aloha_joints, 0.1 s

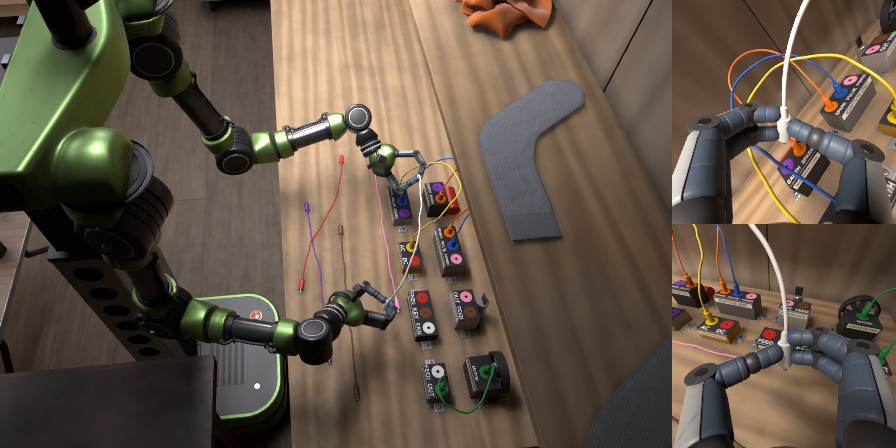R joints 19 -12 111 67 -79 21, 554 -205 139, 92 21 -34, 27 -95 14, 3, tips 0 -9 124, 12 11 130, -12 12 131. L joints 8 12 90 55 -83 -13, 689 131 178, 85 -52 -12, -45 -57 -69, 5, tips 0 11 126, 12 -11 129, -12 -10 130. Torso joints 680. Base. Camera 373 -755 1284, 5 57 -82, 100 -10 0
[0.146, 0.201, 1.577, 0.952, -1.442, -0.227, 0.04, 0.000, 0.011, 0.126, 0.012, -0.011, 0.129, -0.012, -0.010, 0.130, 0.333, -0.209, 1.942, 1.170, -1.383, 0.366, 0.03, 0.000, -0.009, 0.124, 0.012, 0.011, 0.130, -0.012, 0.012, 0.131, 0.680, 0.000, 0.000, 0.000]

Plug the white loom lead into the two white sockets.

[0.018, 0.215, 1.542, 1.092, -1.351, -0.113, 0.00, 0.000, -0.010, 0.110, 0.012, 0.010, 0.115, -0.012, 0.011, 0.115, 0.360, -0.227, 1.952, 1.216, -1.217, 0.331, 0.00, 0.000, 0.010, 0.109, 0.012, -0.010, 0.116, -0.012, -0.010, 0.115, 0.680, 0.000, 0.000, 0.000]
